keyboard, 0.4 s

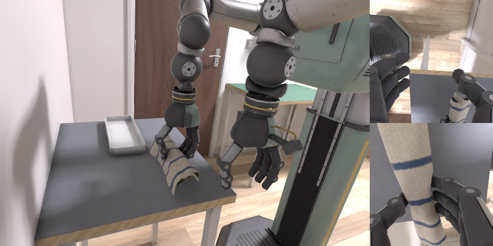R 11 302 549, 1 100 0, 96 -1 29, 30, tips 0 -41 145, 23 5 146, 0 7 147, -23 9 146. L 148 264 392, 0 100 0, -93 0 -38, 63, tips 0 41 145, 23 -39 147, 0 -40 147, -23 -40 147. Base. Camera 380, 3 36 93, 100 -9 0

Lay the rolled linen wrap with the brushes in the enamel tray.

R> d4 r10 w1 x15
